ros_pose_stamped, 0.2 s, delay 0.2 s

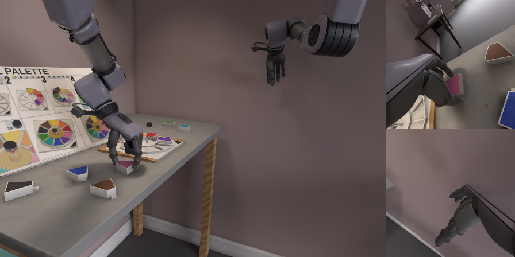R 505 -191 241, 0 -17 -99, 98 -22 4, 96, tips 15 -12 123, 26 105 124, 5 106 125, -16 106 122, -40 102 103. L 47 313 22, 0 0 -100, 14 99 0, 28, tips 15 -15 125, 23 -73 125, 5 -43 71, -11 -40 63, -27 -38 57. Base. Camera -554 112 286, 97 3 -25, 4 -100 5
right_pose: {position: {x: 0.5049, y: -0.1910, z: 0.2410}, orientation: {x: 0.779, y: 0.622, z: -0.052, w: 0.065}}
right_gripper: {position: 0.0960}
right_thumb: {thumb_x: 0.0150, thumb_y: -0.0121, thumb_z: 0.1231}
right_index: {index_x: 0.0259, index_y: 0.1054, index_z: 0.1244}
right_middle: {middle_x: 0.0050, middle_y: 0.1063, middle_z: 0.1253}
right_ring: {ring_x: -0.0161, ring_y: 0.1062, ring_z: 0.1217}
right_little: {little_x: -0.0397, little_y: 0.1020, little_z: 0.1032}
left_pose: {position: {x: 0.0474, y: 0.3126, z: 0.0216}, orientation: {x: 0.072, y: 0.997, z: 0.000, w: 0.000}}
left_gripper: {position: 0.0282}
left_thumb: {thumb_x: 0.0146, thumb_y: -0.0148, thumb_z: 0.1245}
left_index: {index_x: 0.0228, index_y: -0.0729, index_z: 0.1253}
left_middle: {middle_x: 0.0050, middle_y: -0.0432, middle_z: 0.0714}
left_ring: {ring_x: -0.0114, ring_y: -0.0403, ring_z: 0.0633}
left_little: {little_x: -0.0271, little_y: -0.0377, little_z: 0.0569}
base: {forward: 0.0000, left: 0.0000, turn_left: 0.000}

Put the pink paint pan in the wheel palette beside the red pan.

right_pose: {position: {x: 0.5049, y: -0.1910, z: 0.2411}, orientation: {x: 0.779, y: 0.622, z: -0.052, w: 0.065}}
left_pose: {position: {x: 0.0498, y: 0.3124, z: 0.0526}, orientation: {x: 0.068, y: 0.998, z: 0.000, w: 0.001}}
left_gripper: {position: 0.0128}
left_thumb: {thumb_x: 0.0156, thumb_y: -0.0276, thumb_z: 0.1227}
left_index: {index_x: 0.0218, index_y: -0.0611, index_z: 0.1233}
left_middle: {middle_x: 0.0050, middle_y: -0.0432, middle_z: 0.0665}
left_ring: {ring_x: -0.0114, ring_y: -0.0404, ring_z: 0.0586}
left_little: {little_x: -0.0271, little_y: -0.0377, little_z: 0.0540}
base: {forward: 0.0001, left: 0.0001, turn_left: 0.000}
